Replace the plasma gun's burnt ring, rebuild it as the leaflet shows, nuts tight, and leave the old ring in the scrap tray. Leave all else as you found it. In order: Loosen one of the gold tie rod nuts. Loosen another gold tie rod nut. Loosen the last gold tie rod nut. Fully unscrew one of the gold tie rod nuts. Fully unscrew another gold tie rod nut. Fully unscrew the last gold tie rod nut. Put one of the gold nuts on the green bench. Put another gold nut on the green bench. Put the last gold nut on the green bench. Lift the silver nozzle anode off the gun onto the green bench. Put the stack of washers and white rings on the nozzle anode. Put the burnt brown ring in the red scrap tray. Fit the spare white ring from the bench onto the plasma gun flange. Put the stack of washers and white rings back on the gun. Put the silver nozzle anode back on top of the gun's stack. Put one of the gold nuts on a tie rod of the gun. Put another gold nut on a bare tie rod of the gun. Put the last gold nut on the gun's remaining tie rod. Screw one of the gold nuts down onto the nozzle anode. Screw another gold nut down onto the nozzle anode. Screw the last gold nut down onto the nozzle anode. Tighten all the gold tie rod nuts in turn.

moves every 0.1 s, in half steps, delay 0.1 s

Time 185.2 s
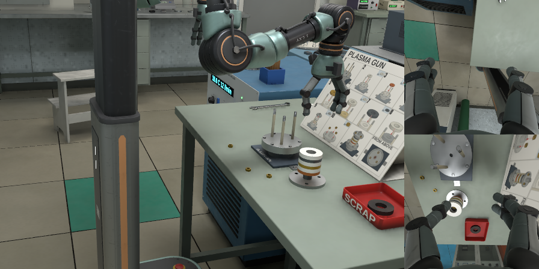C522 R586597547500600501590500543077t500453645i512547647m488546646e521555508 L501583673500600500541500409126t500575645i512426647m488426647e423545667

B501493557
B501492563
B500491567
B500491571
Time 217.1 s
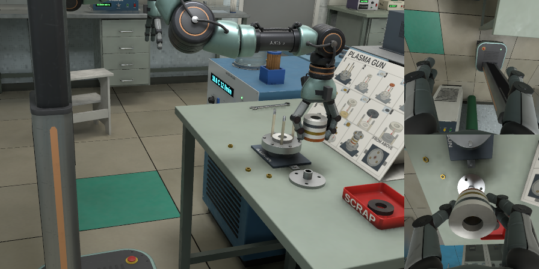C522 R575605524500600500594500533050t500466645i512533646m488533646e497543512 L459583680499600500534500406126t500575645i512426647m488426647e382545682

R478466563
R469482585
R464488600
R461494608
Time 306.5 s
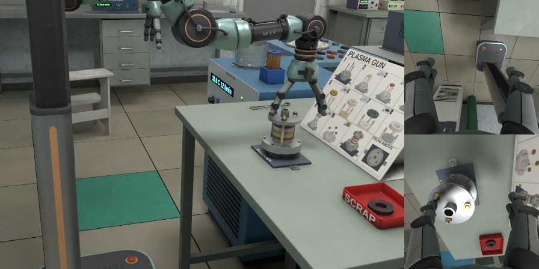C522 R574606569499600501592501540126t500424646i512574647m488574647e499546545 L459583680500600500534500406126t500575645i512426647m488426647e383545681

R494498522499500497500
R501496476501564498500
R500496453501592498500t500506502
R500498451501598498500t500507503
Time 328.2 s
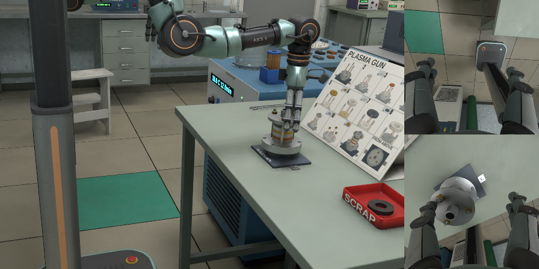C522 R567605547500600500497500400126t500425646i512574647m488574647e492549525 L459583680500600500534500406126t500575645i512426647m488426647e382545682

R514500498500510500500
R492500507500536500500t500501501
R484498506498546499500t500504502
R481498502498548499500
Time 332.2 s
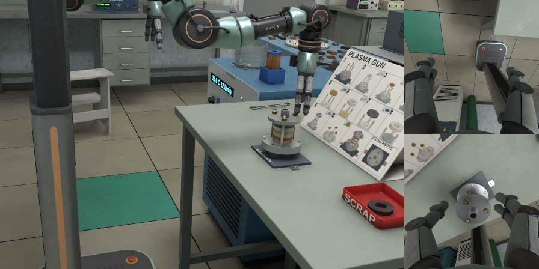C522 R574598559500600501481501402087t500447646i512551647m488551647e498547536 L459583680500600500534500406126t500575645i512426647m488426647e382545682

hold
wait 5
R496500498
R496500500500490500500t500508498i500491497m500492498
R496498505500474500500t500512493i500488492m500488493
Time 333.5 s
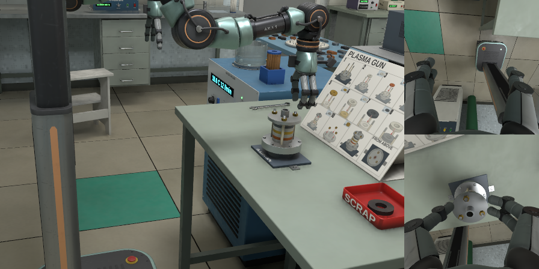C522 R573598561499600500532501405052t500462637i512531633m488531633e497548537 L459583680500600500534500406126t500575645i512426647m488426647e382545682

R489498513501424498500i500491498m500491498
R493500510500442500500t500505496i500488499m500488499
R496498505500464500500t500503500i500493500m500489500
R497498501500484500500t500504501i500495500m500495500
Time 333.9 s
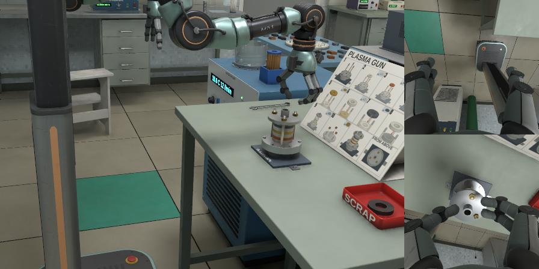C522 R571598563500600501570501428031t500471629i512519631m488520631e496548539 L459583680500600500534500406126t500575645i512426647m488426647e382545682

Rt500505501i500496500m500496500
R498498499500500500500t500508500
hold
Rt500505500
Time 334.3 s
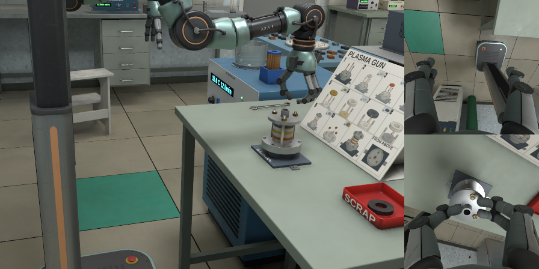C522 R571598563500600500571500430021t500478630i512516631m488516631e496548539 L459583680500600500534500406126t500575645i512426647m488426647e382545682

Rt500504500
Rt500500499i500499500m500499500
Rt500502498i500498499m500498499
Rt500502500i500499500m500499500
Rt500502499i500499499m500499499
Rt500502500i500501500m500501500
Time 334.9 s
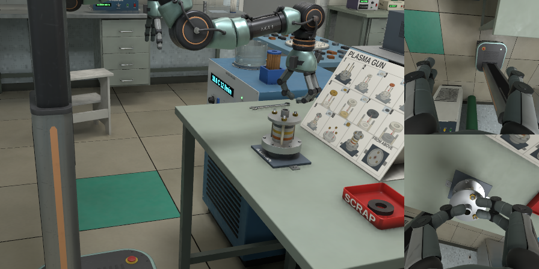C522 R571598563500600500571501429014t500483629i512514630m488515630e496548539 L459583680500600500534500406126t500575645i512426647m488426647e382545682

Rt500501500
hold
R498508499
R498524499
R498536499
R498542499
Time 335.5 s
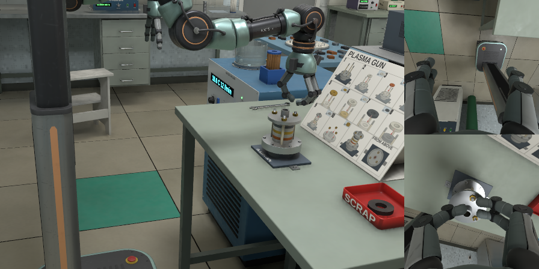C522 R571602563500600500571501429015t500484629i512515630m488515630e496549539 L459583680500600500534500406126t500575645i512426647m488426647e382545682

R498538499
R496526498
R496514498
hold
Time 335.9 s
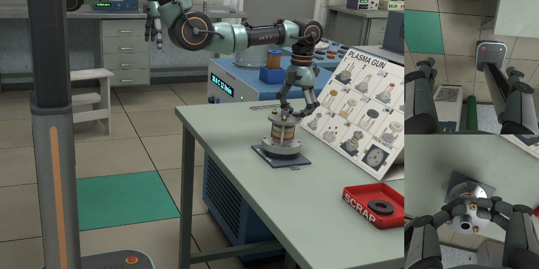C522 R571609563500600500571501429015t500484629i512515630m488515630e495549540 L459583680500600500534500406126t500575645i512426647m488426647e382545682

R498502499
Rt500500501m500500501
Ri500500501
Rt500505501i500496501m500496501
hold
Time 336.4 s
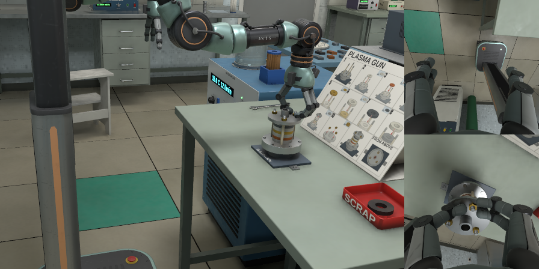C522 R571609563500600500571500429013t500485629i512515630m488515630e495549540 L459583680500600500534500406126t500575645i512426647m488426647e383545682

Ri500495500m500495500
Rt500504500i500495500m500495500
Rt500498500i500495500m500495500
Ri500495500m500495500
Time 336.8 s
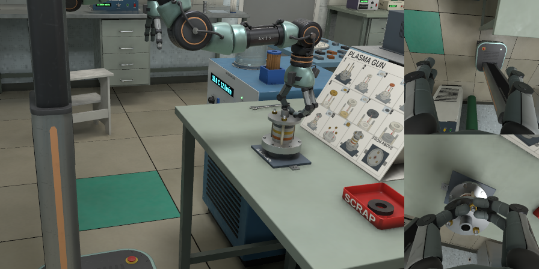C522 R571609563500600500571500429004t500489629i512509631m488510631e495549540 L459583680500600500534500406126t500575645i512426647m488426647e383545682

Ri500495500m500495500
Rt500501500i500500499m500499500
Rt500506497i500497498m500497498
Rt500511494i500494496m500494496
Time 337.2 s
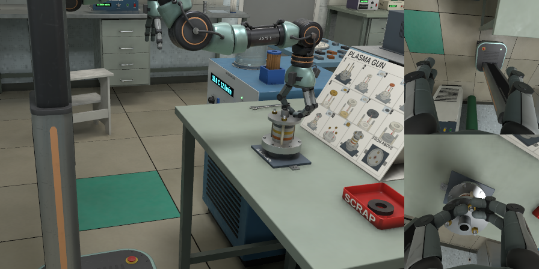C522 R572609563500600500571500429003t500487629i512507630m488508630e495549540 L459583680500600500534500406126t500575645i512426647m488426647e383545682

Rt500513492i500491494m500491494
Rt500511494i500491495m500491495
R496502500500514500500t500512493m500490494
R497502501500542500500i500490495
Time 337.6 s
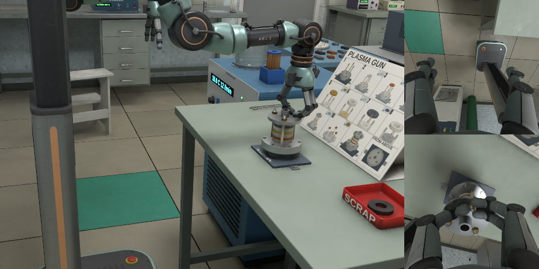C522 R572609563500600500568500427002t500489629i512507630m488508630e495549540 L459583680500600500534500406126t500575645i512426647m488426647e382545682

R497502501500562500500i500490494
R497502501500568500500
R497502501502570501500
R497502501502570501500
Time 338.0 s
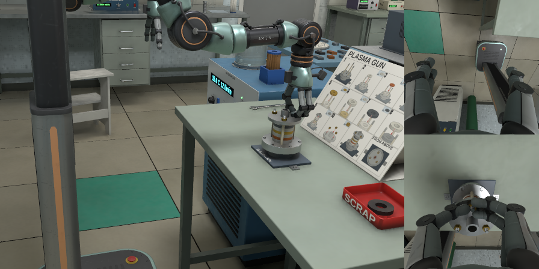C522 R572609563500600500527500404002t500489629i512507630m488508630e495549540 L459583680500600500534500406126t500575645i512426647m488426647e382545682

R498502499500554500500
R497502501499528502500
hold
hold
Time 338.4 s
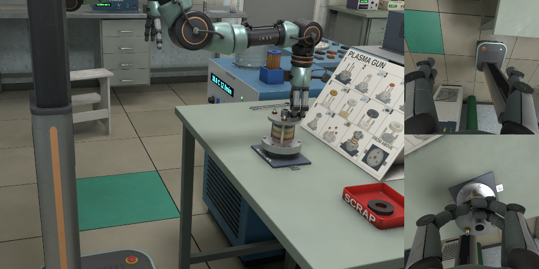C522 R572609563500600500503500400002t500489629i512507630m488508630e496548540 L459583680500600500534500406126t500575645i512426647m488426647e382545682

Rt500509495i500492496m500492496
Rt500503499i500497499m500497499
Rt500499500i500501500m500501500
Rt500498500i500502500m500502500
Rt500496500i500504500m500504500
Rt500495500i500505500m500505500
Rt500494501i500508501m500507501
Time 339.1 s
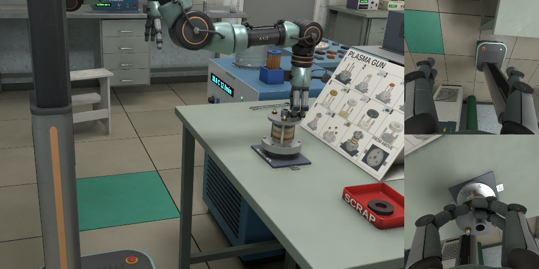C522 R572609564500600500503500400006t500486629i512509630m488510630e496549541 L459583680500600500534500406126t500575645i512426647m488426647e382545682

Rt500495501i500508501
Rt500496501i500507501m500506501
R497502496i500505501
R497500496t500498501
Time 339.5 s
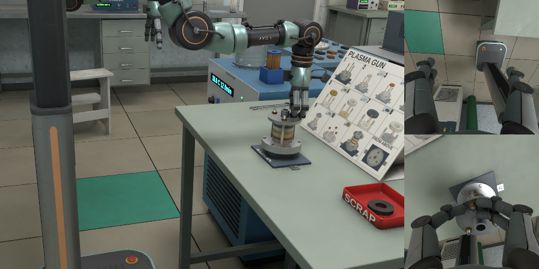C522 R572609564500600500503500400017t500482629i512516630m488516630e496549541 L459583680500600500534500406126t500575645i512426647m488426647e382545682

R499486497t500501501i500501501m500501501
R499468497t500504500i500499500m500499500
R496458494501494498500t500508497i500495498m500495498
R491462491501482498500t500510495i500493497m500492497
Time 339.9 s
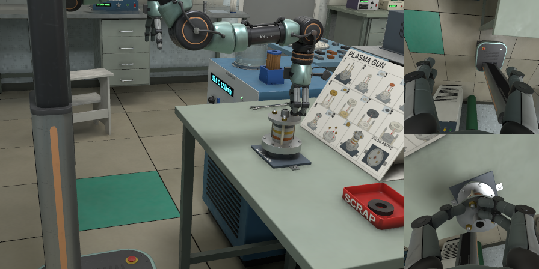C522 R572605563500600500503500400017t500483629i512517631m488517631e495549539 L459583680500600500534500406126t500575645i512426647m488426647e382545682

R479478479500454500500t500500499i500499500m500499500
R469490467499426502500t500496502
R465498458500412500500m500503502
R463500457502408501500i500501501
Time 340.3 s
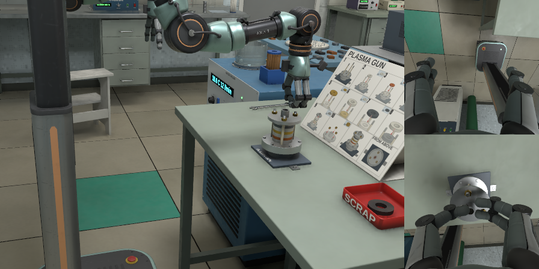C522 R567601558500600500543500410012t500485628i512515630m488514630e491551533 L459583680500600500534500406126t500575645i512426647m488426647e382545682

R470508465500428500500t500499501
R481516480500454500500
R491528491500478500500
R497534496
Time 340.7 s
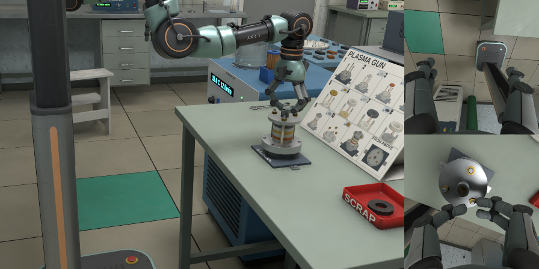C522 R562604552500600501579500438015t500484629i512515630m488515630e486552527 L459583680500600500534500406126t500575645i512426647m488426647e382545682

R498530499
R497520501500500500500
R497508501
hold
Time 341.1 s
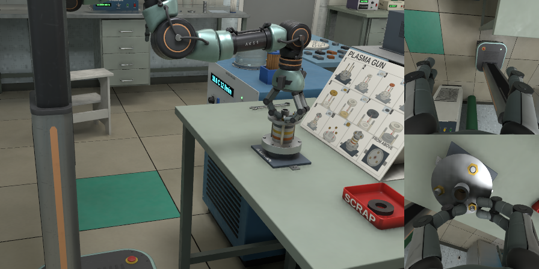C522 R562609552500600500579500439014t500484629i512515630m488515630e486552528 L459583680500600500534500406126t500575645i512426647m488426647e383545682

hold
hold
Rt500505500i500495500
hold
hold
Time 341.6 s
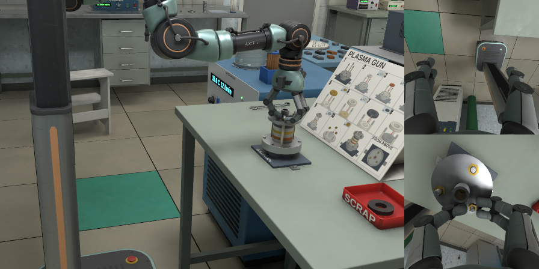C522 R562609552500600500579500439010t500487629i512512630m488515630e486553528 L459583680500600500534500406126t500575645i512426647m488426647e383545681

Rt500498500i500496500
Ri500496500
Ri500496500
Rt500499501i500496501
Ri500501501
Rt500505499i500498499m500497499
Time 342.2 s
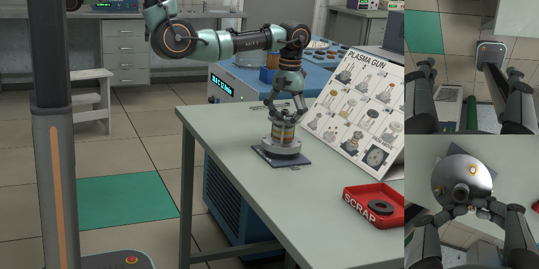C522 R562609552500600500579500439008t500486629i512507630m488515630e486552528 L459583680500600500534500406126t500575645i512426647m488426647e383545681

Rt500510495i500494496m500492496
Rt500512493i500491495m500490495
hold
R499500497500510500500t500510494i500492496m500492497
R499500497500530500500i500493497
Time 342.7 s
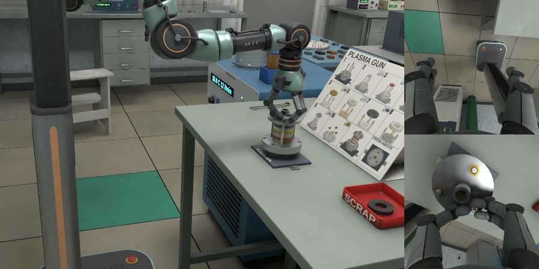C522 R562610553500600500579500439001t500490628i512504628m488511629e486553528 L459583680500600500534500406126t500575645i512426647m488426647e382545682

R499500497500544500500t500510494i500496500m500491496
R502500496500546500500t500511494i500498502m500490496
R502502496500538500500
Rt500512493m500489494
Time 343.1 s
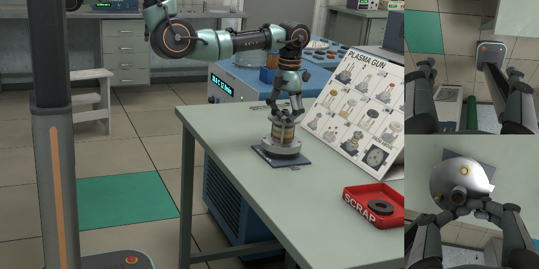C522 R562609553500600500561500421000t500491628i512500626m488511630e486553529 L459583680500600500534500406126t500575645i512426647m488426647e382545682

hold
hold
R500484496t500506496m500494497
R500468496t500499500i500499500m500499500
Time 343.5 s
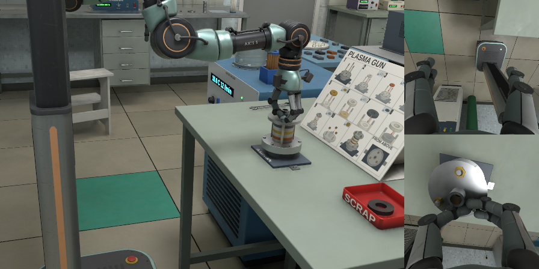C522 R562609553500600500554500416000t500491629i512500627m488511630e486553528 L459583681500600500534500406126t500575645i512426647m488426647e383545681

R502458496500490500500t500497500i500501499m500505502
R496462503502474501500t500491501i500511500m500512502
R493476510500442500500t500493501i500512501m500508501
R492490516500412500500i500513503m500504501
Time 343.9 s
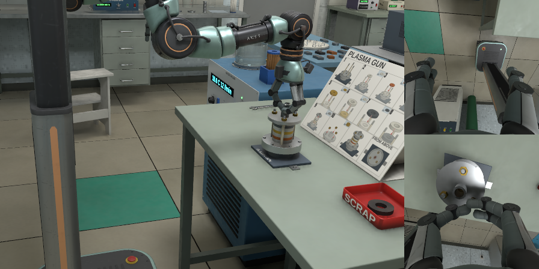C522 R562602553500600501566500425004t500488629i512504627m488513630e486552528 L459583680500600500534500406126t500575645i512426647m488426647e382545682

R490498520500400500500
R492500521500396500500i500505502
R490500520500394500500
R490498520500390500500
